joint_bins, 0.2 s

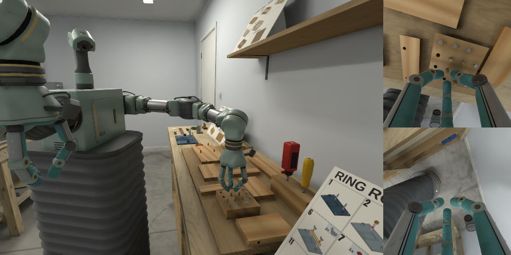R joints 22 102 10 129 -111 137 -63, 251 -420 314, 0 0 -100, -59 -81 0, 16, tips 0 -16 147, 14 8 146, -14 8 146. L joints 89 -3 -95 50 -120 103 -4, 597 -38 98, -1 0 -100, 91 -42 -1, 16, tips 0 16 147, 14 -8 146, -13 -8 146. Torso joints 404. Base. Camera 557 -668 462, -16 96 -22, 99 16 -1

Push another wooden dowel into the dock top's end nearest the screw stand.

129 128 127 128 127 129 127 29 128 128 128 128 128 128 128 128 128 128 128 128 128 128 128 128 28 128 128 128 128 128 128 128 128 128 128 128 128 128
